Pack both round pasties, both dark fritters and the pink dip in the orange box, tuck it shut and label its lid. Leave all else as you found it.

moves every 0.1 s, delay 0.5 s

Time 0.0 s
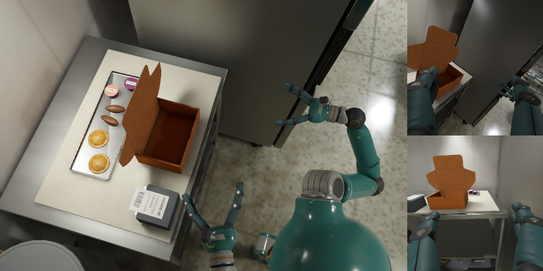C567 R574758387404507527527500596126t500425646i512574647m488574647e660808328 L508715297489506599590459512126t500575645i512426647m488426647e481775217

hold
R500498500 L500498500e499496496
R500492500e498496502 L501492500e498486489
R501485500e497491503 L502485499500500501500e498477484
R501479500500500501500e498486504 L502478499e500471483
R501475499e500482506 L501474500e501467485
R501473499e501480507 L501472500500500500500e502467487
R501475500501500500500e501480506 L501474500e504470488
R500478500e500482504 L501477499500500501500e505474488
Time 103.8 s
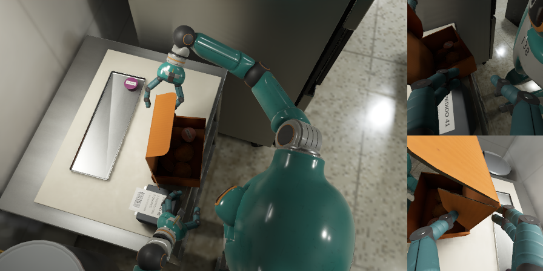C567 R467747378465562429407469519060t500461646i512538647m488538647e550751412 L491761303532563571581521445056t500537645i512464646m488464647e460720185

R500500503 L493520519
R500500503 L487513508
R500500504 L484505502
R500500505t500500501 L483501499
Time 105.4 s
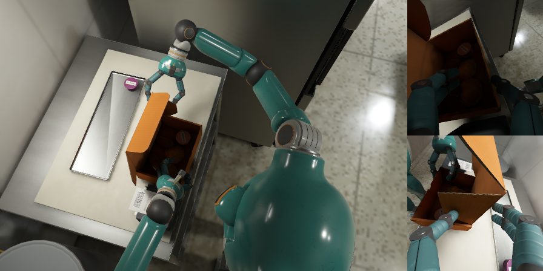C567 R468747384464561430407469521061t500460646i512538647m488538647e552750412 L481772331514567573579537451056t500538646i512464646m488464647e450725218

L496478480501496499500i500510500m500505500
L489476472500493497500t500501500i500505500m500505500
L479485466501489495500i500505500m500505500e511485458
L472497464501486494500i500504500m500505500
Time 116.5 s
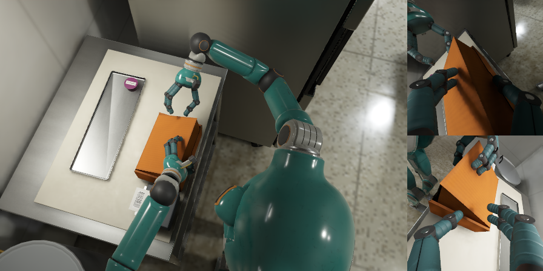C567 R482759381468562428414450495043t500469645i512529646m488530646e564760410 L487761345519562576555558440064t500541646i512461647m488458647e449723230

R494495505t500509498i500494499m500493499 L508504498m500505499
R493494506t500503500i500498500m500498500 L506508499
R492494507t500506499i500495499m500495499 L503515499m500504500
R492495506t500498502i500501501m500500501 L502523499
R490494506t500501500i500499500m500498500 L501523499m500503500
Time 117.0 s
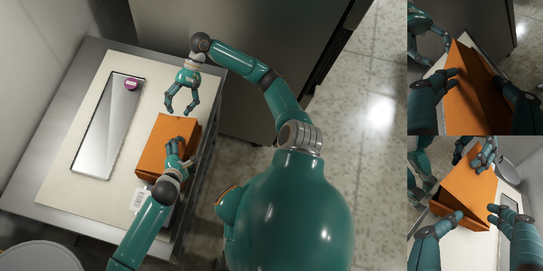C567 R482758381468562428414450495041t500470645i512528646m488529646e564759410 L487761345519562577555558440063t500540646i512461647m488459647e449723231

R488494507t500499501i500501501m500501501 L500516500m500501500
R487494508t500503500i500498500m500498500 L499510500
R487494508t500500501i500500501m500499500 L499506500
R490495505t500503499i500497499m500497499 L500503500m500499500
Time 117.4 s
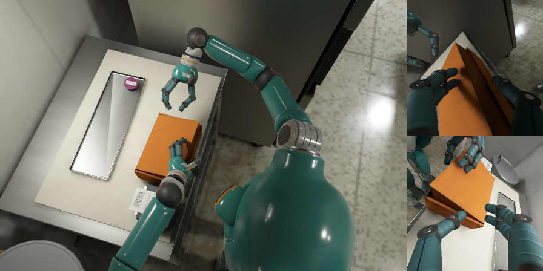C567 R479756384468562428414450495032t500475644i512525646m488525646e560757411 L490765344519562576555558440062t500540646i512461647m488462646e449726231

Rt500499500i500499500m500499500
Rm500501500
Rm500501500 Lm500499501
Rt500501500i500499500m500499500
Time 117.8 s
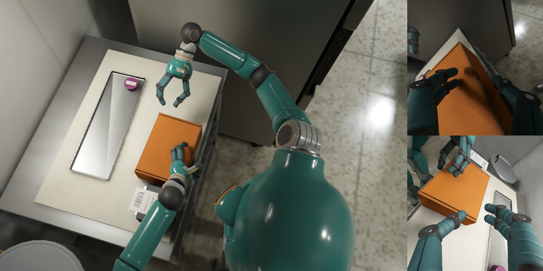C567 R474753387468562428414450495031t500476645i512525647m488524647e555754412 L490772344519562577555558440061t500540646i512461647m488463646e450732231

R501501499500501499500t500504500i500495500m500496500 L501493500
R502501498500503497500 L502483500t500498500i500502500
R504501496499505495500t500504500i500496500m500496500 L501471497t500490500i500510500e497476498
R505502495499506493500t500505499i500497499m500496499 L498461493501501501500t500488500i500512500e497467493
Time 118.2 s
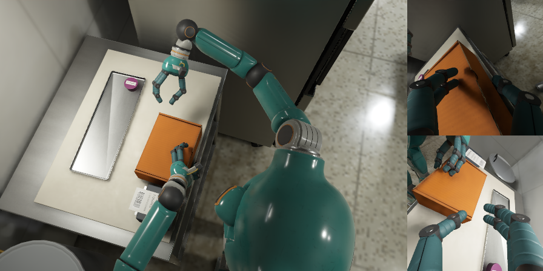C567 R471752388468562428414450495030t500476645i512523646m488523646e552753411 L490773344519562577555558440062t500540646i512461647m488462646e450733231

R505502494499506492500t500500501i500499500m500500501 L485466486502502504500t500488500i500512500e498470479
R505502493500506492500t500504499i500497499m500497499 L470483477503504506500t500488500i500512500
R505502493500506493500t500499501i500500501m500500501 L460496472504505507500t500497499i500502499m500505499
R505502493499506493500 L456501471504505507500t500498500i500501500m500501500
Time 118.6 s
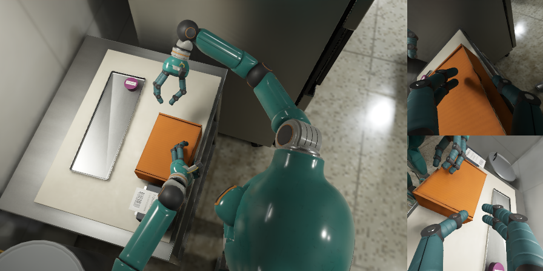C567 R472752387468563429412452498023t500479645i512519647m488520646e553753412 L491768344519562576556558440061t500539646i512462647m488461647e450731231

R506502494499507492500 L456503471503505507500t500497500i500503500m500509500
R506502494499507492500 L457504472503505508500m500512500
R505502494499506493500 L457504471504505508500m500512500
R505502494499506493500 L458506470504506508500i500501500m500504500
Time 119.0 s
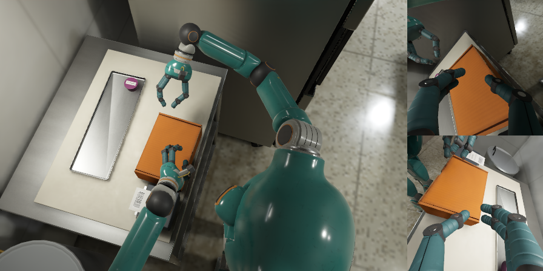C567 R474753385469566431407463507018t500482645i512517646m488517646e556752412 L482757336518560578549563440039t500525646i512476647m488461647e449719222

R505502494500506492500 L460508468504507510500t500496499i500504499m500501499
R505502494500506492500 L462510466505508511500t500500499i500501500m500505500
R505501494499507493500 L469513466505510512500t500497499i500502499m500503499
R505502494499507493500 L477516465505511513500t500495499i500503499m500505499
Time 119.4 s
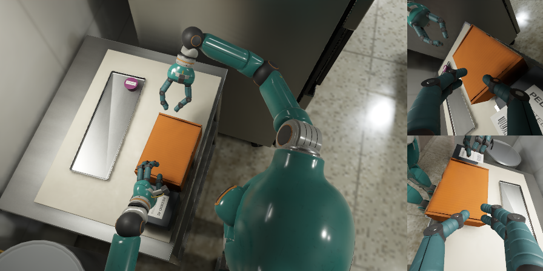C567 R477754382469568434405474517019t500481646i512518647m488518647e558752413 L462758323517558580537571440030t500522646i512479647m488471647e452719204

R505502494499506492500 L488519467505512513500t500502501i500499500m500502500e514516481
R506502494499506492500 L497522470504513512500t500503501m500502501
R505502495499505493500 L502520475503512511500
R504502496499504495500 L503517480503509509500
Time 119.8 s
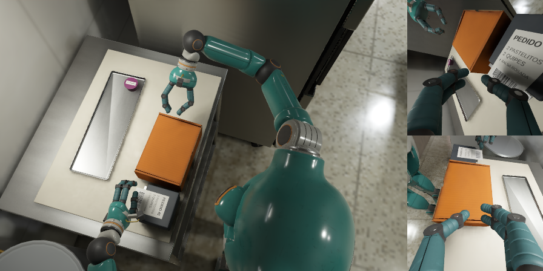C567 R479755379471571436405485526019t500481646i512518647m488518647e560751414 L445761309518555582520579442024t500520645i512481646m488476647e457728191

R502500497500503497500 L501510487502506506500m500501500
hold
hold
hold
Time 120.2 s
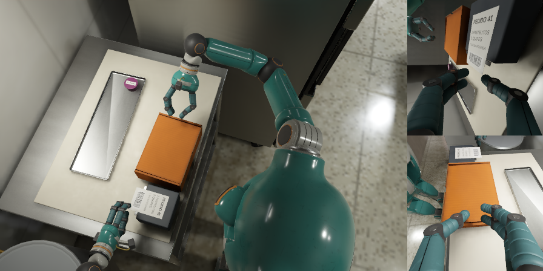C567 R481756377473574438407496536019t500481646i512518647m488518647e562749414 L441770295523553582495584447023t500520645i512481646m488479647e463736183

hold
R500500500
hold
R500500499 L500500499
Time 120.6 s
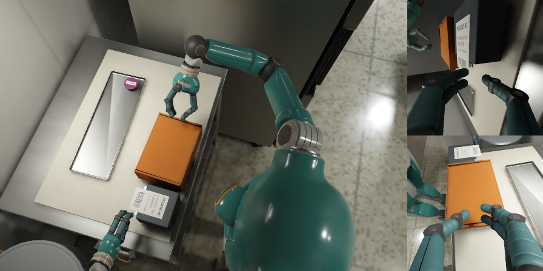C567 R482756376474574438408500539019t500481646i512518647m488518647e563749415 L441773290525553581485585450024t500521645i512480646m488480647e466739179

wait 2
L503500506
L505500513
L506500517
L506500517
